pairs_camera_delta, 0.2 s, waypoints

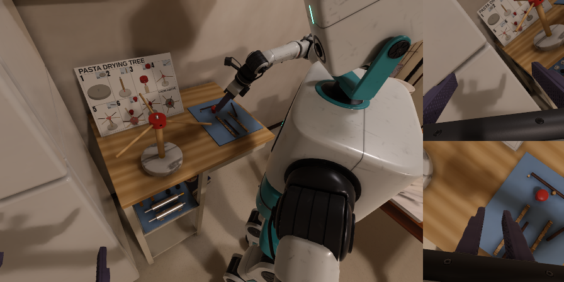R 38 -152 918, -46 46 76, 48 -59 65, 30. L -255 193 338, -40 -42 82, 83 20 51, 128. Base. Camera 716, 9 -69 -72

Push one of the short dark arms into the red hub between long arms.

R: position x=+21 y=+5 z=+37 rotation rx=-1.0 ry=+7.2 rz=+6.2 | L: position x=+0 y=+0 z=+0
